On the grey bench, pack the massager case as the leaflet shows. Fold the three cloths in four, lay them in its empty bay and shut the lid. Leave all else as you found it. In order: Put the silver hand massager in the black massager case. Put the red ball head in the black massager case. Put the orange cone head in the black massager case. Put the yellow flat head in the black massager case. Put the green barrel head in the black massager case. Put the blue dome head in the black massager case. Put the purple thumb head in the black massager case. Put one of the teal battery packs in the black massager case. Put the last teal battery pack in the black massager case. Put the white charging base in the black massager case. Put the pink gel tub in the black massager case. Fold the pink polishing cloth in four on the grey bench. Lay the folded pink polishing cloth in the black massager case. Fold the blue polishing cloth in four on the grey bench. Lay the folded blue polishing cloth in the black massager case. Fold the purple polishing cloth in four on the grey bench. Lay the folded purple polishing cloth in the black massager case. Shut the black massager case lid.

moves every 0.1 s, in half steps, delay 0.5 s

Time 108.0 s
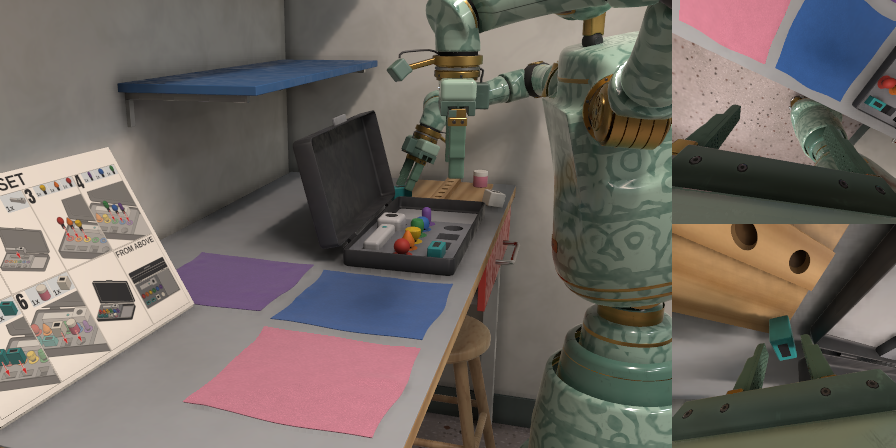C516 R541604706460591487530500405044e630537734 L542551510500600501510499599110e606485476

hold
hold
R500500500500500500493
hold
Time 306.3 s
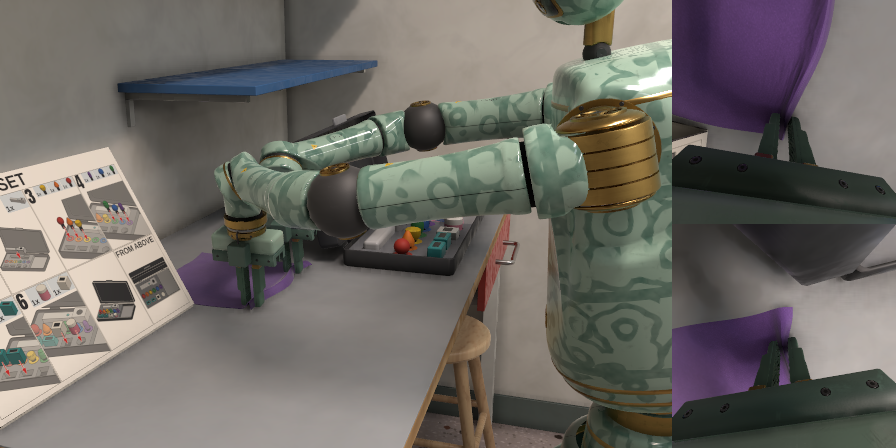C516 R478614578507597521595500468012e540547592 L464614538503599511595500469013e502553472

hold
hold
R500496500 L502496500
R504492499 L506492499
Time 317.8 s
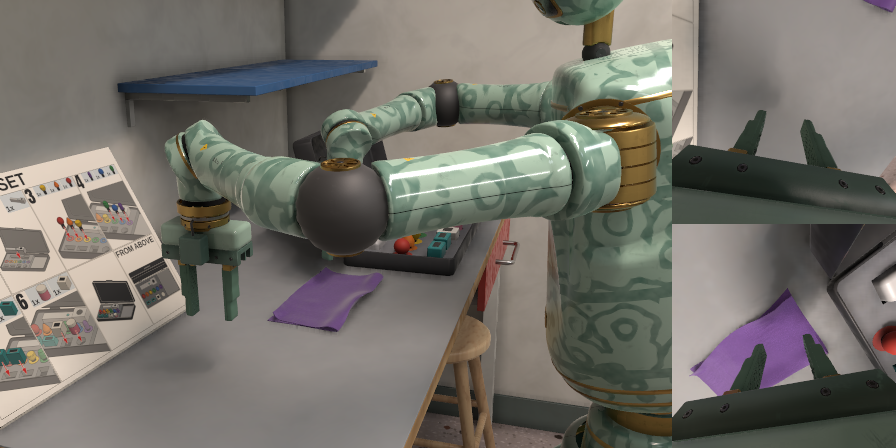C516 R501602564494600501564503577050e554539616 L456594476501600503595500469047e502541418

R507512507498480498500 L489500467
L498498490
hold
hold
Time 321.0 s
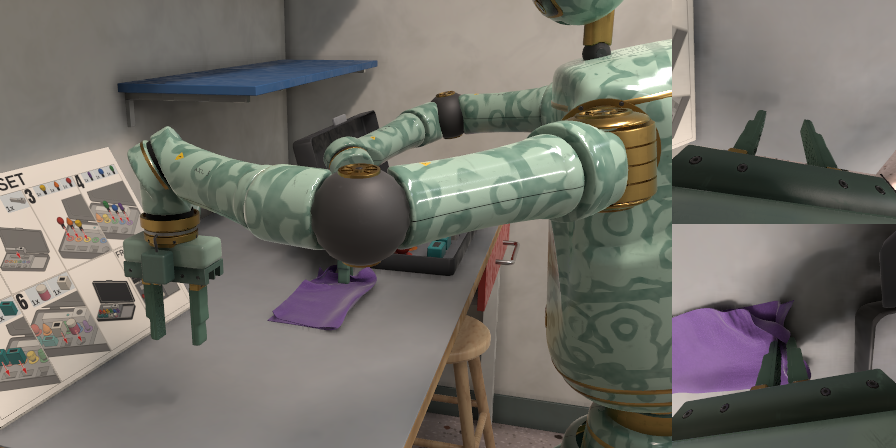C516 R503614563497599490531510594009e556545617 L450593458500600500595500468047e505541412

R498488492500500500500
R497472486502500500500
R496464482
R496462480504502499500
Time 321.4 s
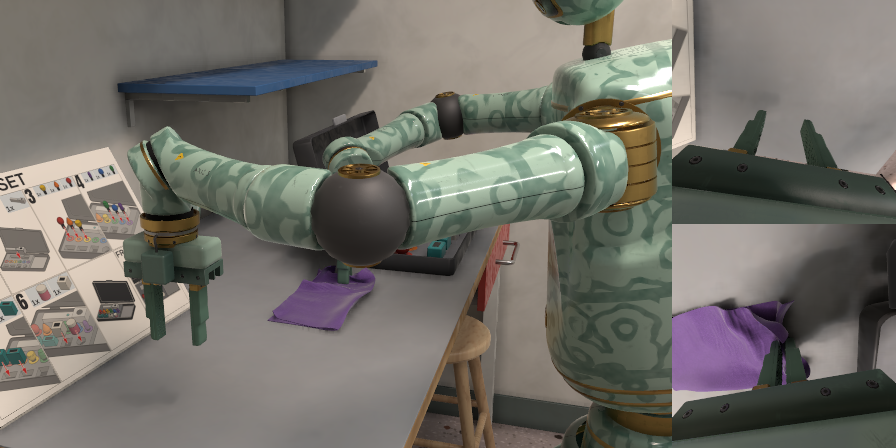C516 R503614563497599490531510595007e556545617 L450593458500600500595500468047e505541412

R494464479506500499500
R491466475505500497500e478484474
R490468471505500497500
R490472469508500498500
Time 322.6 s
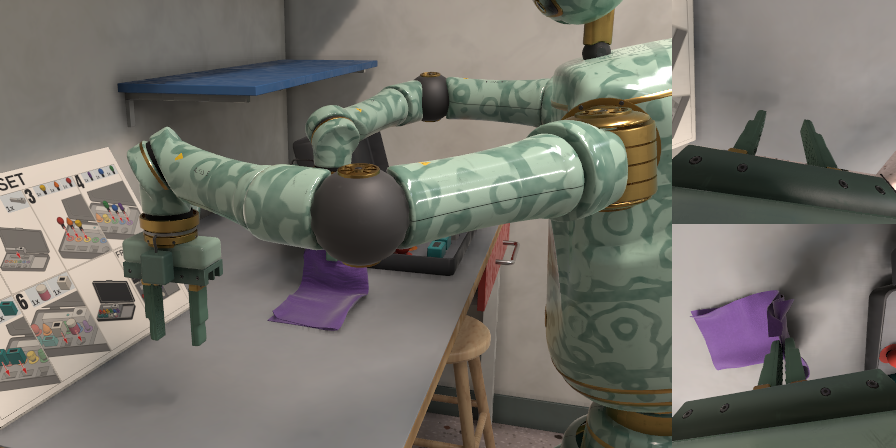C516 R497597547501600503531497595006e543533601 L450593458500600500595500468047e505541412

R489506464508500498500
R489512464508500498500
R489516465508500498500
R489518467508500498500
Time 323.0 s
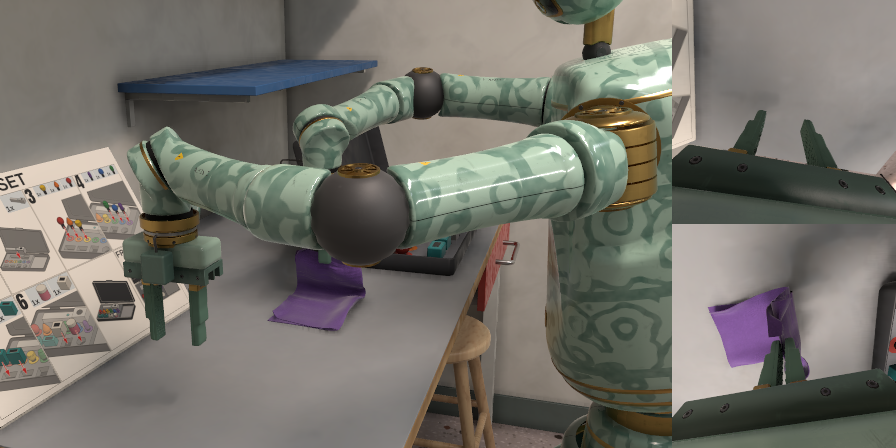C516 R494596538503599510531490594006e538531588 L450593458500600500595500468047e505541412

R490522471508500498500
R493524473506500499500
R493528477506500499500
R494528481
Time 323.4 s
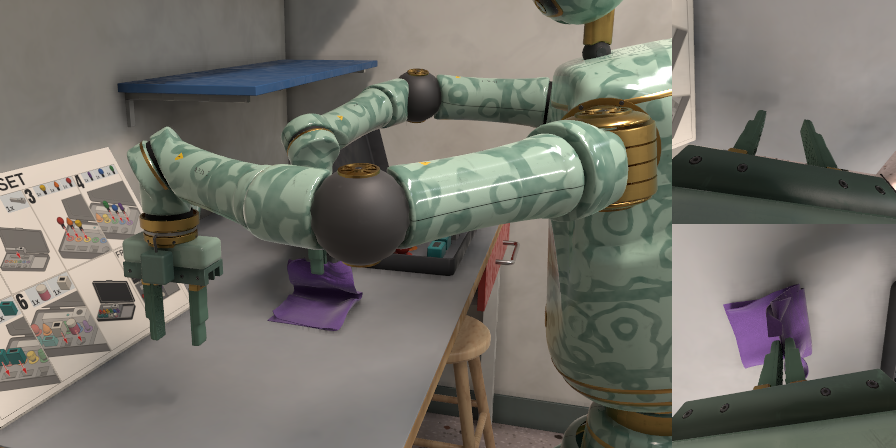C516 R492599530505599516531483594006e535532576 L450593458500600500595500468047e505541412

R498518488502498500500
hold
hold
hold
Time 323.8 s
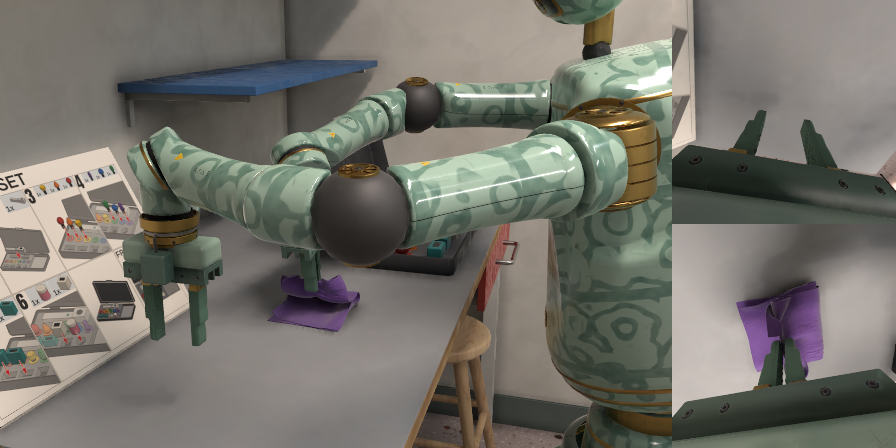C516 R490604524507597521531478592006e534535565 L450593458500600500595500468047e505541412

R501514496502500500500
R500528490502500500512
R498522488
R498510488500500500513
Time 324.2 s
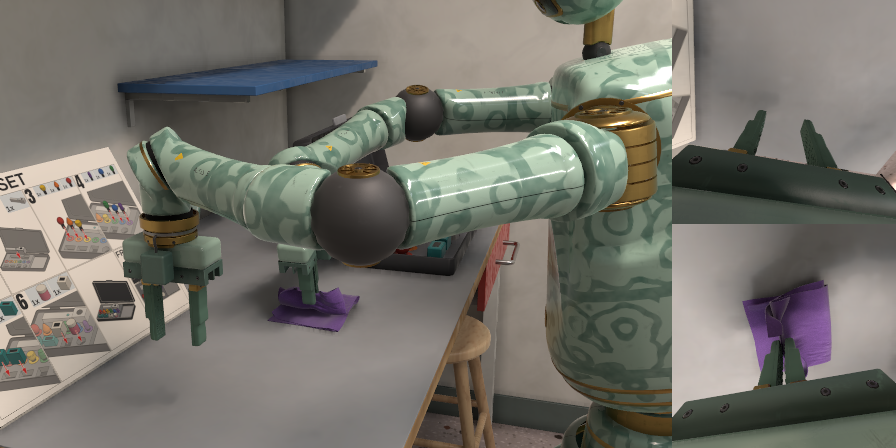C516 R489607523507597522530477593006e534537562 L450593458500600500595500468047e505541412

R497504486495500503500
R495500483487500505510
R493498477481500506500
R496498470477500509503
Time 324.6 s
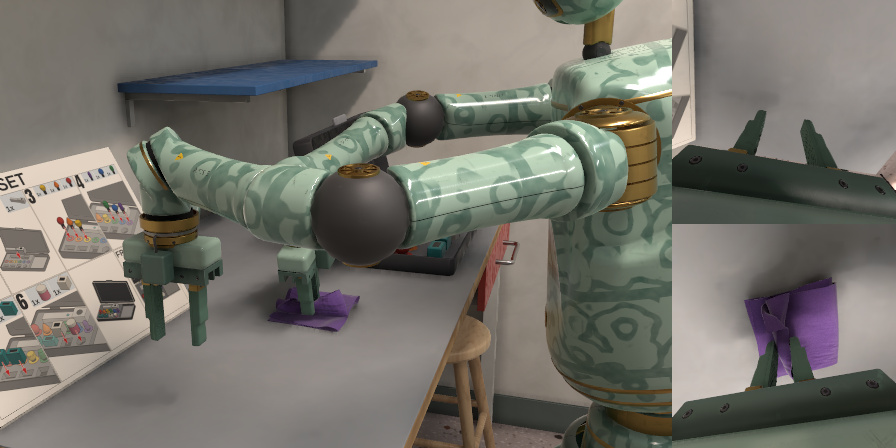C516 R489611521508597523530476592018e534540559 L450593458500600500595500469047e505541412

R498498468477500509500e500520529
R496496468479500506500
R494496471481500506500
R495494476485500505500
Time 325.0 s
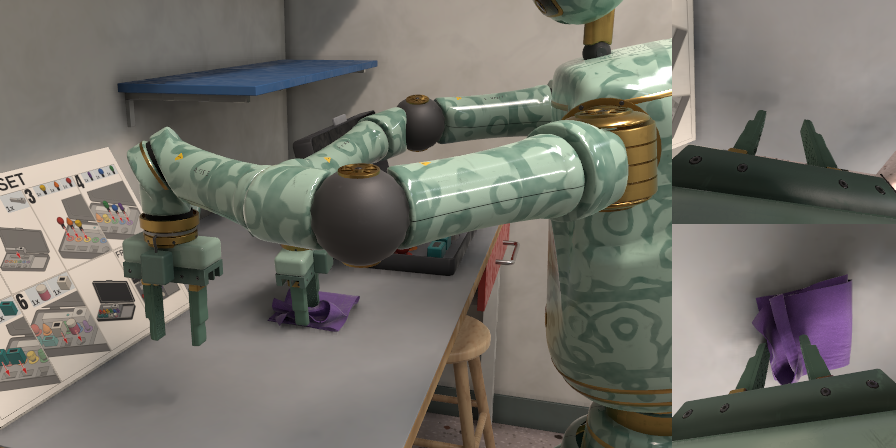C516 R488611517505599515531485594041e534541560 L450593458500600500595500468047e505541412

R499496486
hold
hold
hold
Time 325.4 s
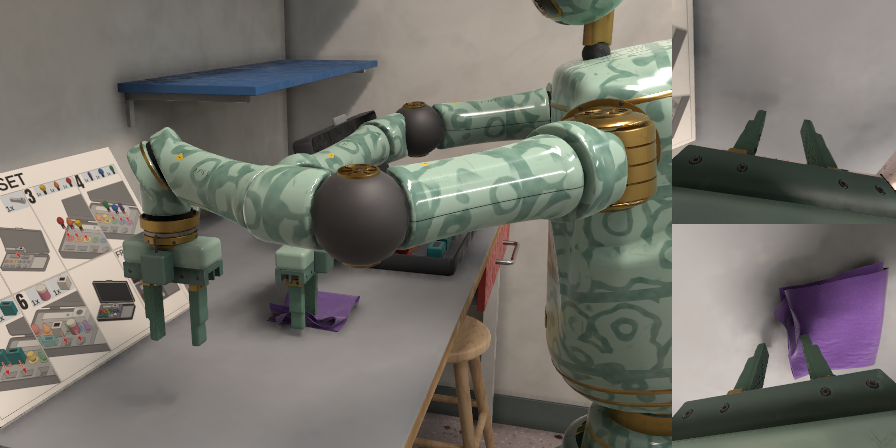C516 R486611511500600499531501595044e534545565 L450593458500600500595500469047e505541412

hold
hold
R502478502502514500503
R505460503506528499505
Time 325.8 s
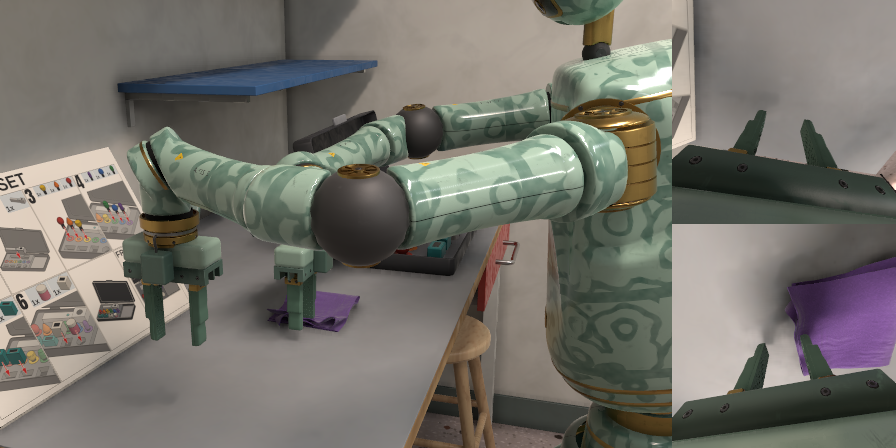C516 R486610509499600495531505595044e534545565 L450593458500600500595500468047e505541412

R505462503505534497500
R507476503504534497500
R507486507502534500500
R508490511500534502500
R509492513500534502500
R511494514500534500504
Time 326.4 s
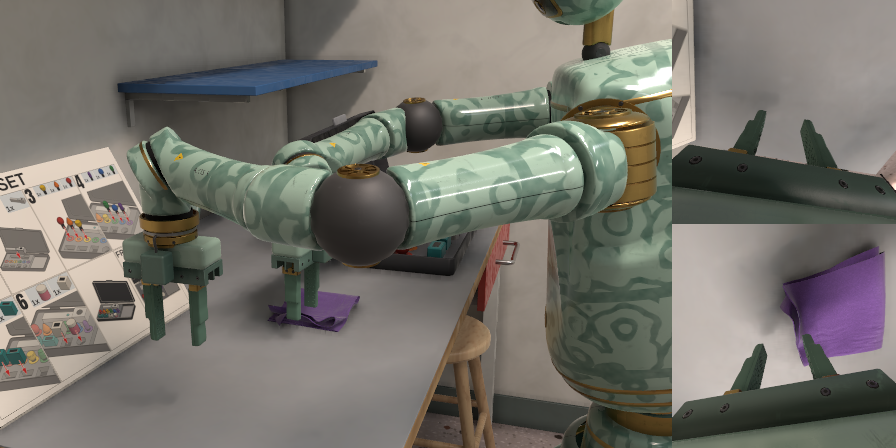C516 R487605509499600499547502588049e534541565 L450593458500600500595500468047e505541412

R513496516498534500500
R514496518498534502500
R514496518498534502500
R514498518498534500500e503512524
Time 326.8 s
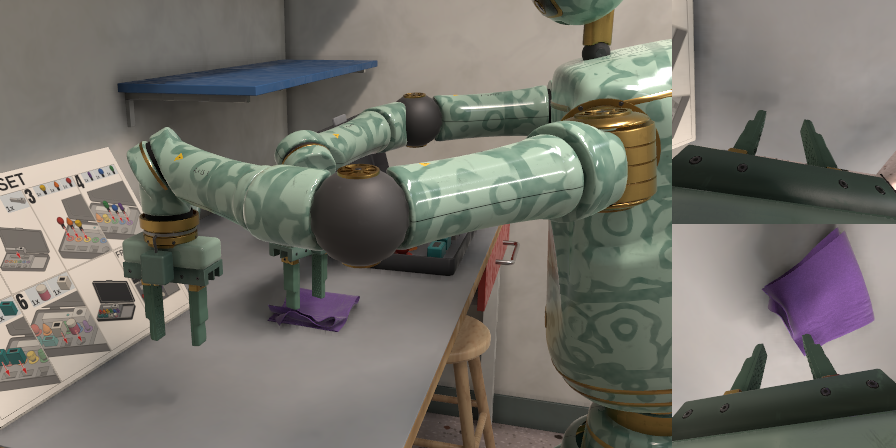C516 R488602511499600500568501573049e534540568 L450593458500600500595500468047e505541412

R512498518500534500500e505514524
R511498516500534502503
R513500514498534502500
R513500514498534500500
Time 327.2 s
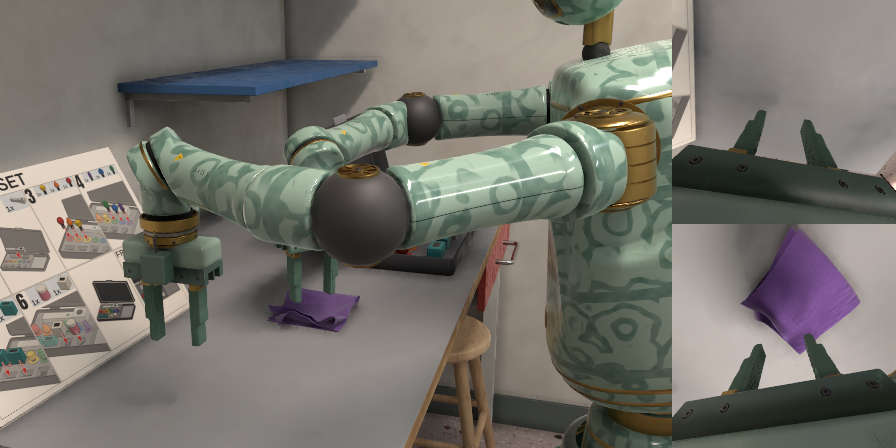C516 R491601515497600499585503553053e535541574 L450593458500600500595500468047e505541412

R511502514500534500500
R511504512500534502500
R512506510500534502500
R512508510500534502500
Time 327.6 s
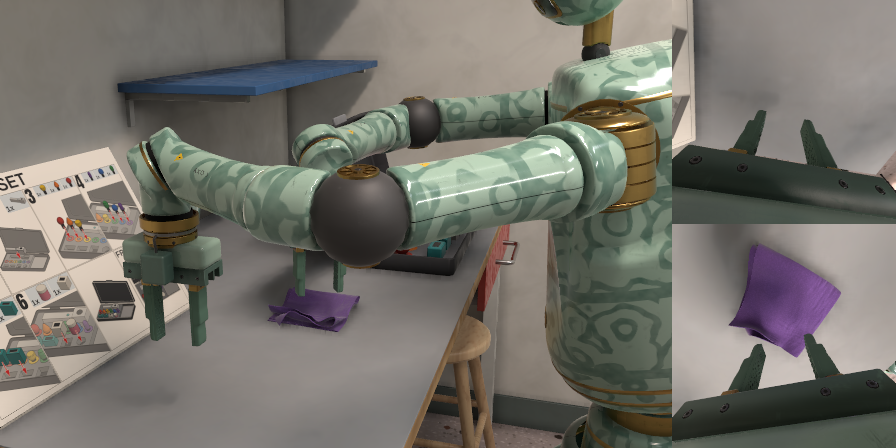C516 R493601518496600499596504529056e536543579 L450593458500600500595500468047e505541412

R510508510500532502500
R510510510500534502500
R512512510500534500500
R510512510500532500500
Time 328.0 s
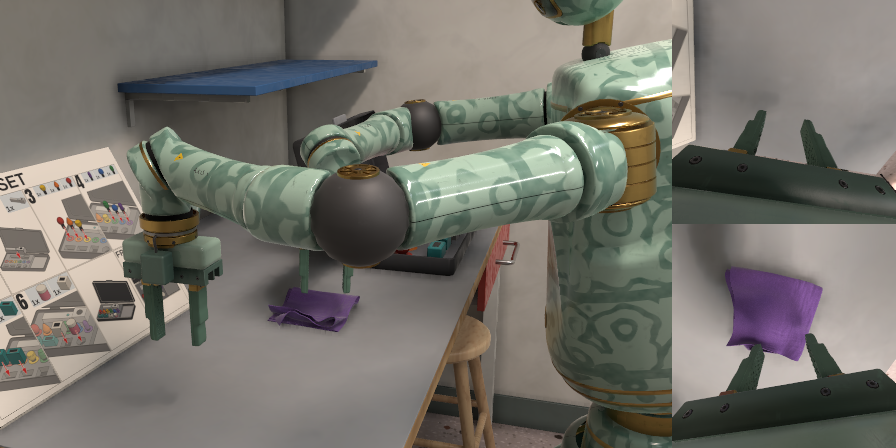C516 R495602521495600500600505503056e537545583 L450593458500600500595500468047e505541412

R505506505500518502500
R502500502500506502500
hold
hold
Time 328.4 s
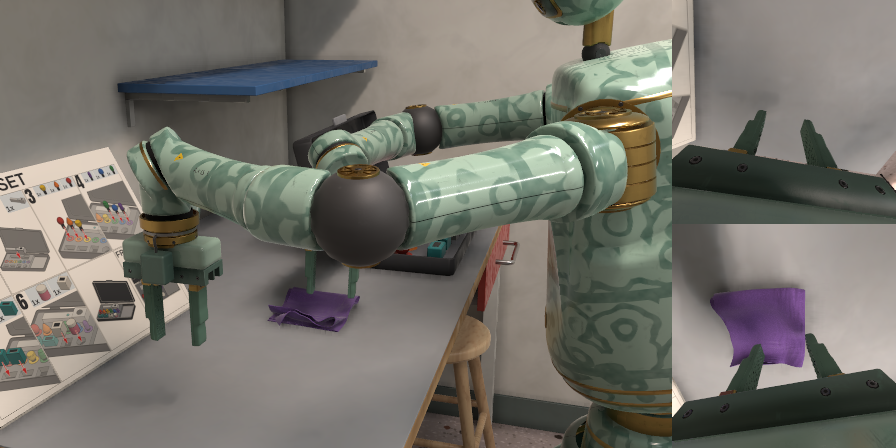C516 R498605524495600502597506477056e538548585 L450593458500600500595500468047e505541412

R504516499500500500504
R508532498
R506534499
R502528500e505524497
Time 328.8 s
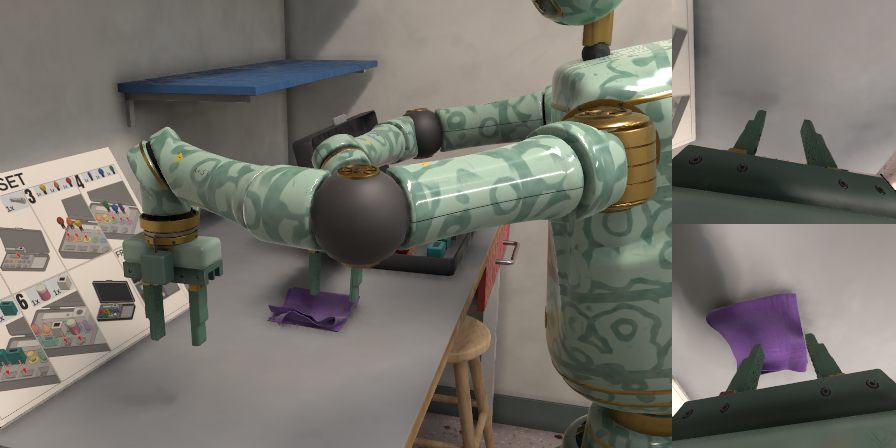C516 R498606524494600502595506468056e538549586 L450593458500600500595500468047e505541412

R502522500
R502514500500498500495
R498506500
R493506504500500502494
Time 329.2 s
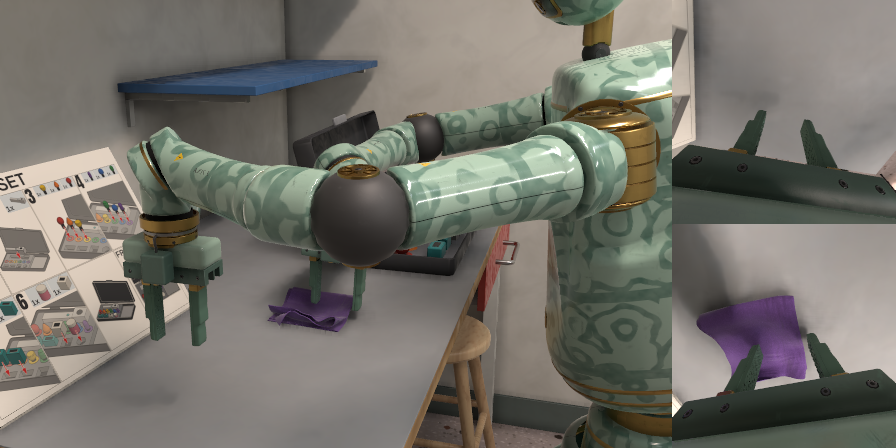C516 R499611524494600502595506468060e539552585 L450593458500600500595500468047e505541412

R491506504
R491506504501500504494
R491506504
R491506504503502504492
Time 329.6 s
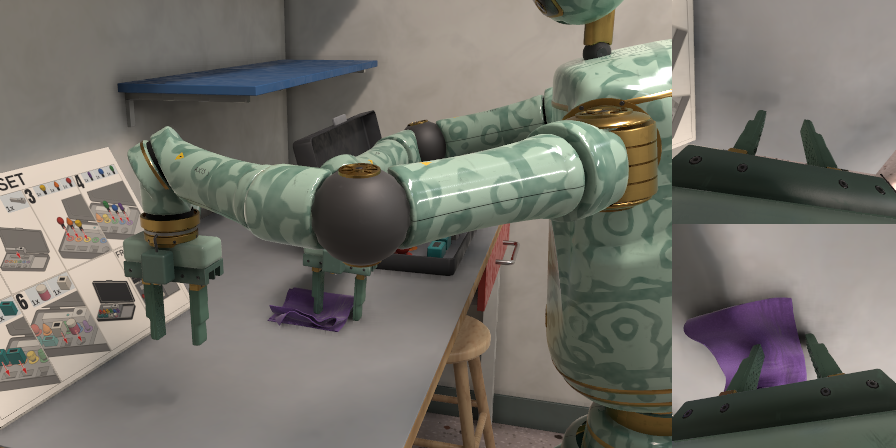C516 R499614524495600502595505469056e539555585 L450593458500600500595500468047e505541412

R489506504503502504500
R491506504503500504495
R489506504501500506500
R491506506501500506493
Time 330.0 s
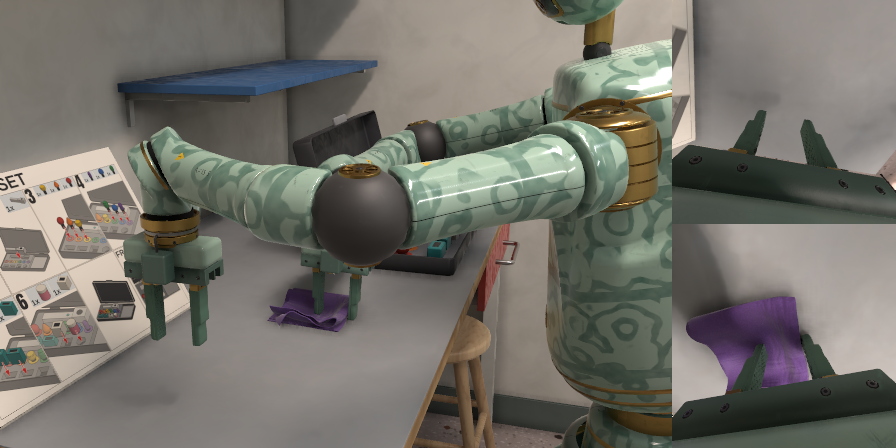C516 R499614524494600501595506469047e539555585 L450593458500600500595500468047e505541412

R489506506
R489506506503502504493
R489506506503502505500
R489506504503500505493
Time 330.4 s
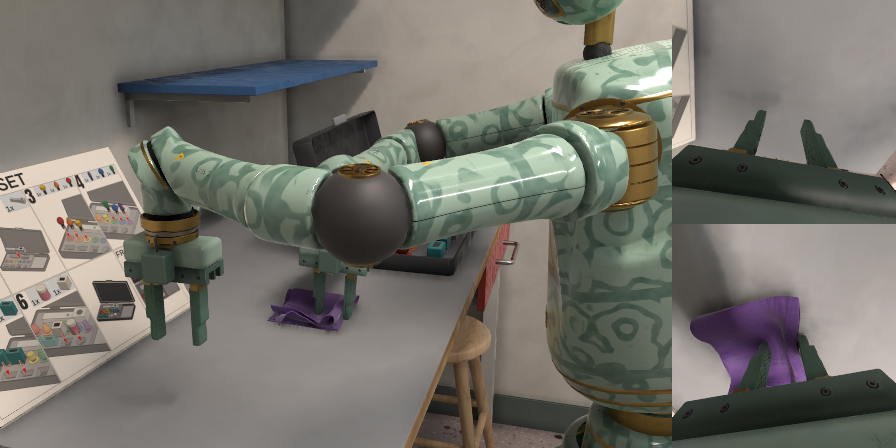C516 R498614524493600502595507469038e539555585 L450593458500600500595500468047e505541412

R489506504504500507500
R489506504502500508492
R487506507502500508500
R489506506504500507493
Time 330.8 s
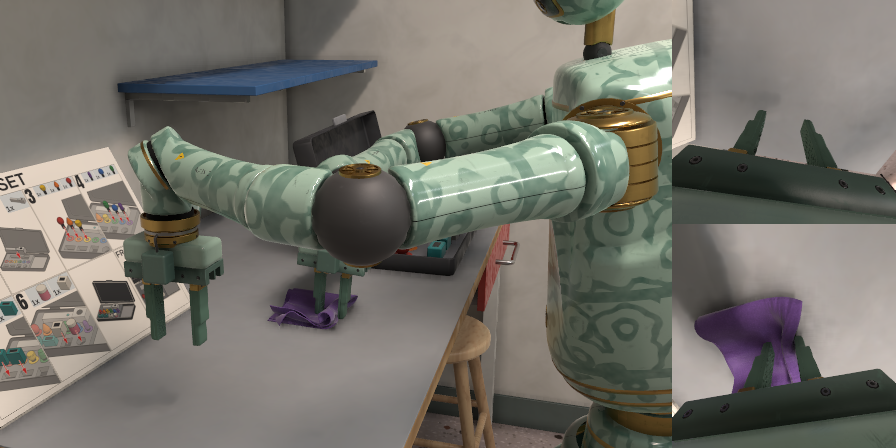C516 R496614525491600503595509469028e539554585 L450593458500600500595500469047e505541412

R489506506504502509500
R489506504504502509493
R489506504503500505493
R491506506500500502494
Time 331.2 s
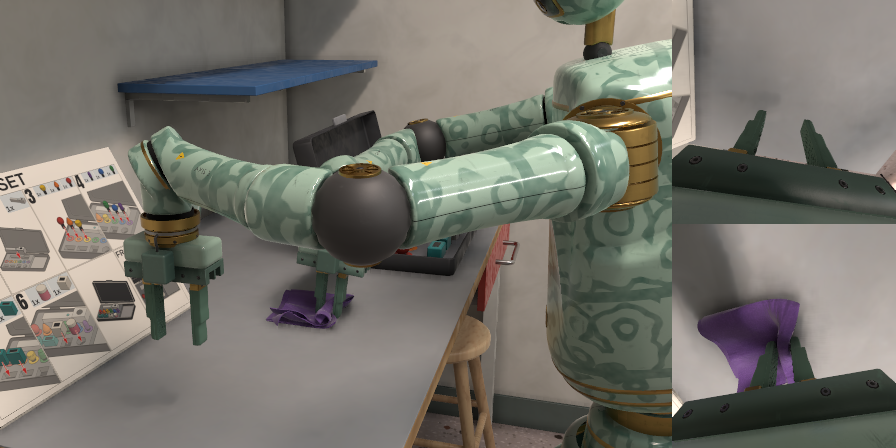C516 R495614525488599503594512469018e539554585 L450593458500600500595500468047e505541412

R493506504500500502495
R496506503
hold
hold
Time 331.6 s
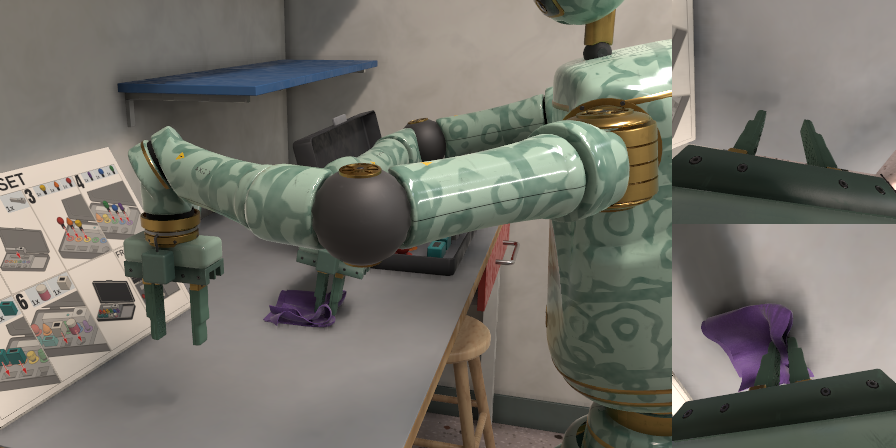C516 R494614525484598505594517470010e539554585 L450593458500600500595500468047e505541412

hold
R499496504
R497484505
R496472503500502498500
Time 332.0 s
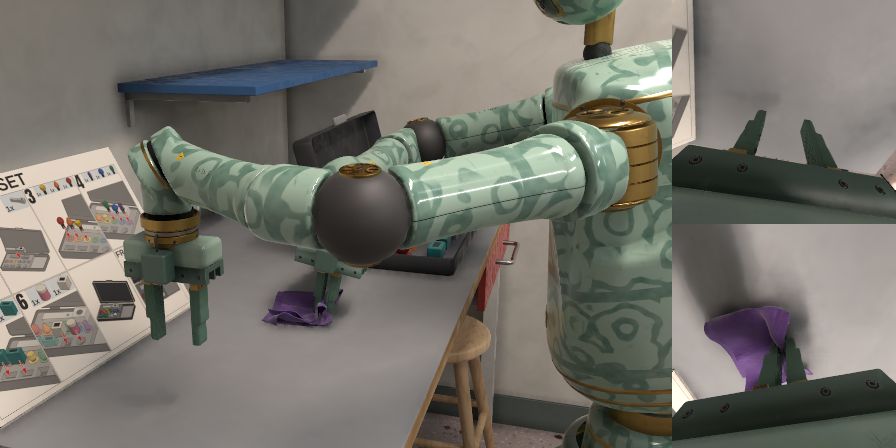C516 R493613525483598505594518470007e539554585 L450593458500600500595500468047e505541412

R496460503499502494500
R496452501498500490500
R494454501496500489500
R496472501
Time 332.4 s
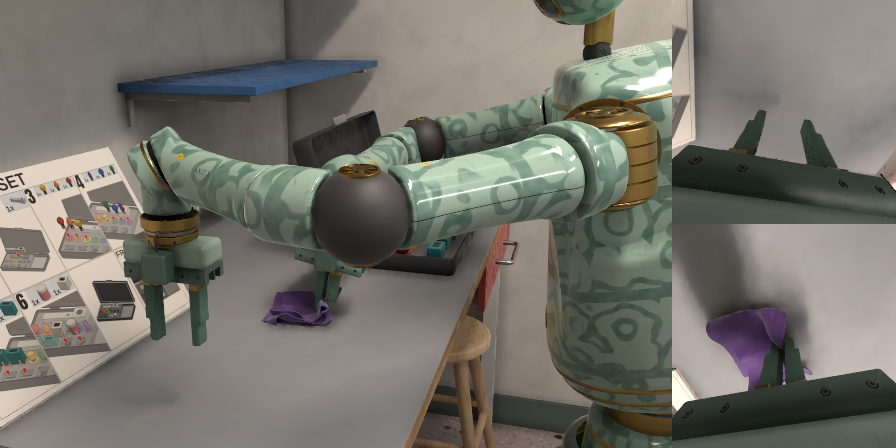C516 R493612526483598505594518470004e539553585 L450593458500600500595500468047e505541412

R500488500500500498500
R502498500
hold
hold
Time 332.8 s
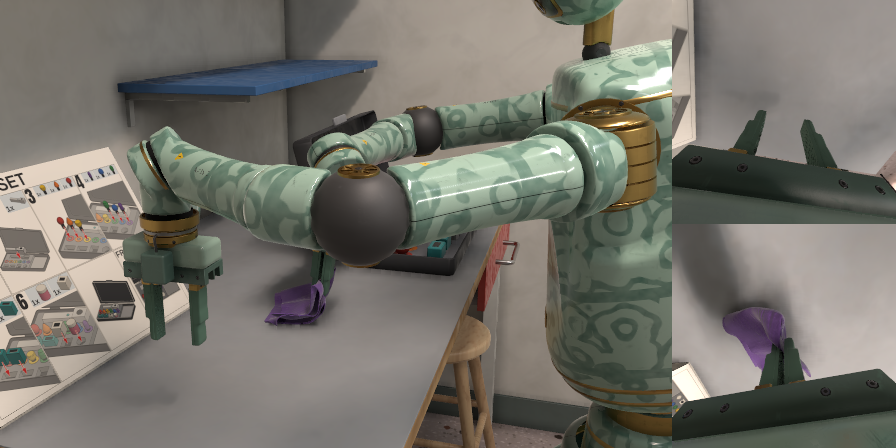C516 R492603526489599504594512469004e538547585 L450593458500600500595500468047e505541412

hold
R498482500500500498500
R496466503499500496500
R496458503499500496500
R496462501499500496500
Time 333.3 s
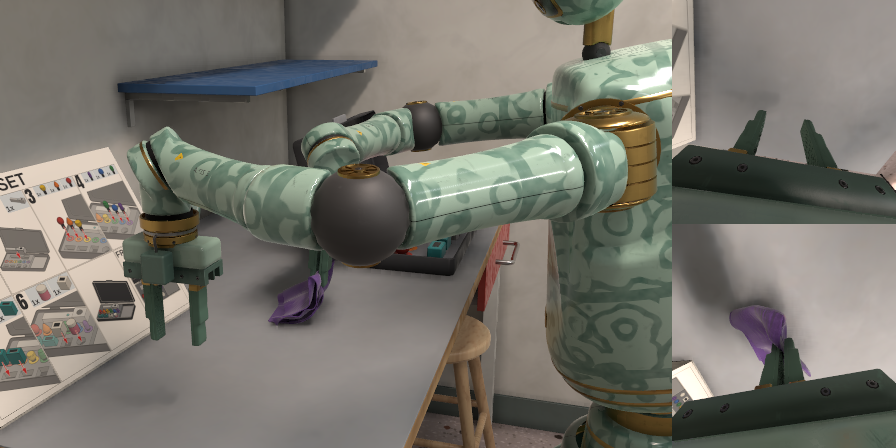C516 R492601526490599503594511469004e538546585 L450593458500600500595500468047e505541412

R498476500
R500492500
hold
hold
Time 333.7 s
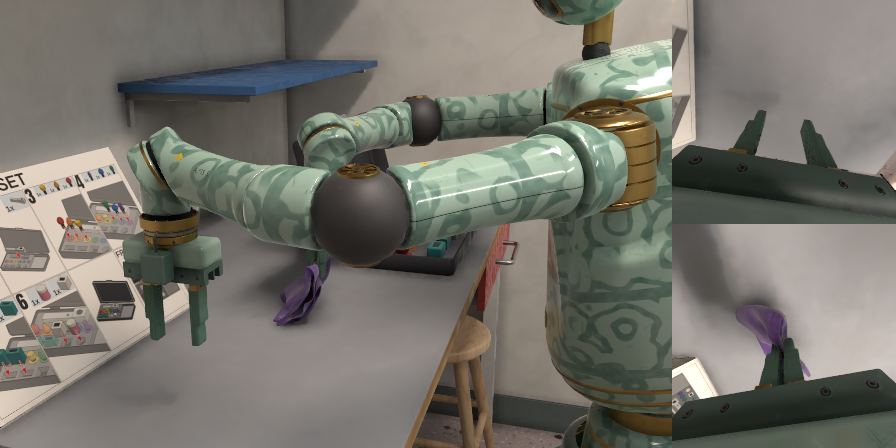C516 R491596527492600503595508469004e537542584 L450593458500600500595500468047e505541412

hold
hold
R507466505500500498500
R514434507497500496500
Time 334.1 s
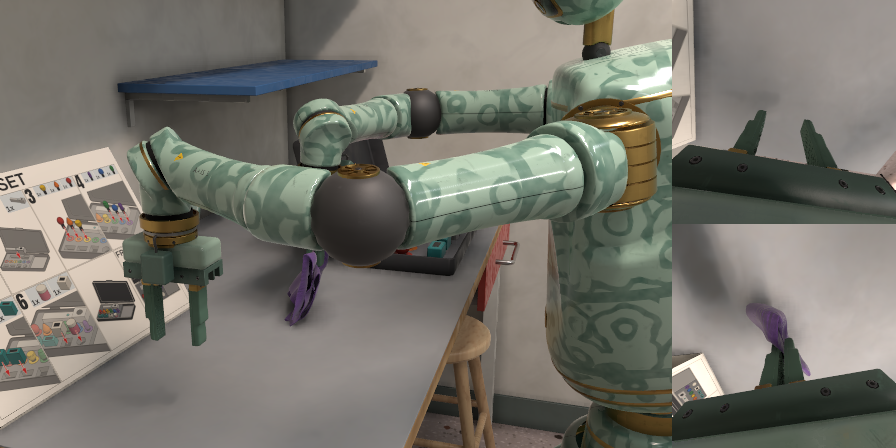C516 R490593527493600503595507469004e537540584 L450593458500600500595500468047e505541412

R521428512497500495500
R524436518499500494500
R526444527499500496500
R531448535499500496500
R537452544
R541456553500500498500
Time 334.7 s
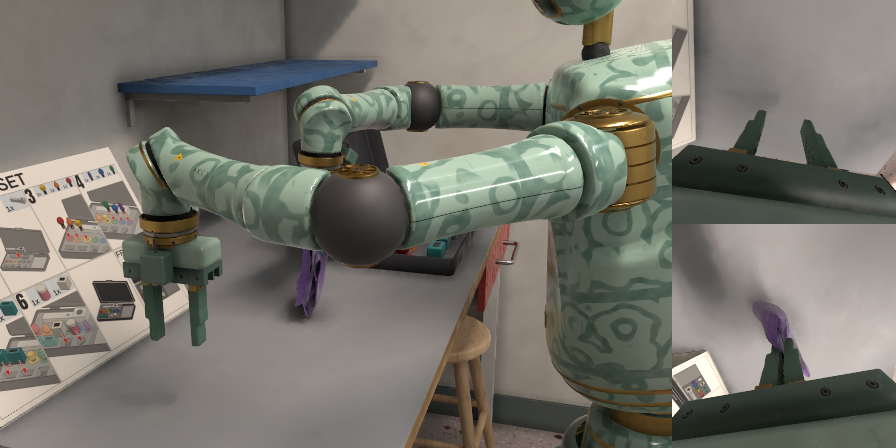C516 R492584528495600501595505469004e537533587 L450593458500600500595500468047e505541412

R544464556499500496500e532486557
R543470561e534490556
R541476561499500496500
R539482562
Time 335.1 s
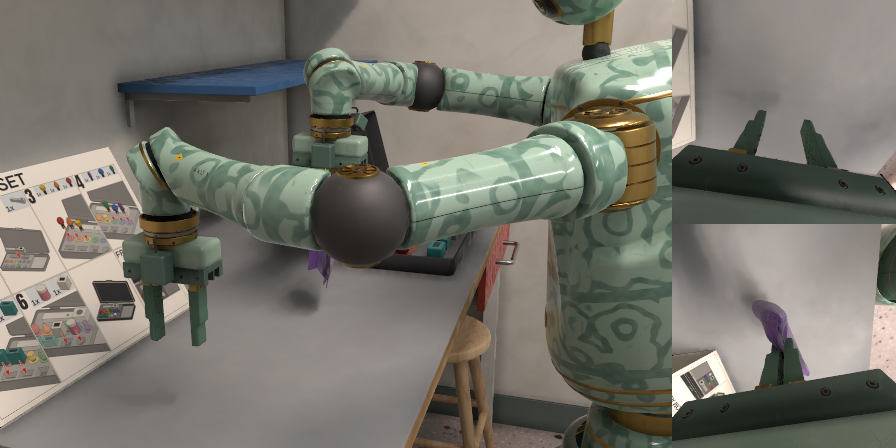C516 R498572535498600501595502469004e541526595 L450593458500600500595500468047e505541412

R537486562
R537488562
R535490564
R536490568
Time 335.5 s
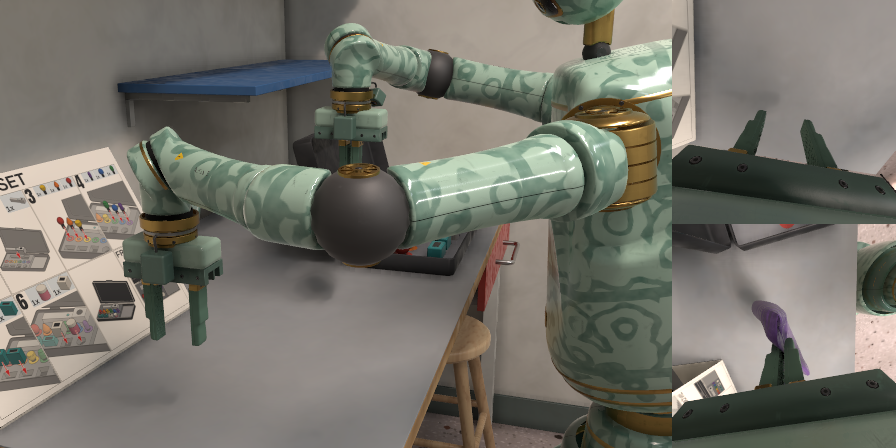C516 R507564547499600500595501469004e549523608 L450593458500600500595500469047e505542412

R536492566
R534494569
R528494568
R526496570
